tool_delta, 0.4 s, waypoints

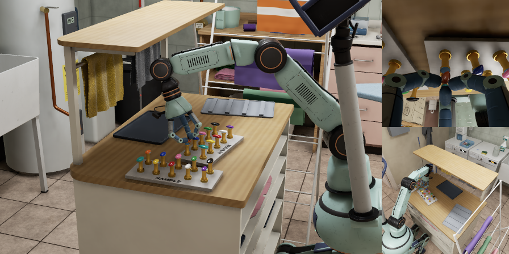R 0 681 1651, 37 91 -19, 80 -21 56, 8, tips 0 -15 133, 9 9 132, -7 4 129. Base. Camera 1600, 0 36 93, 100 0 0

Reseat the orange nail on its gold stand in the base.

R495504490497502491492t500504497i500493498m500500500 B499500500
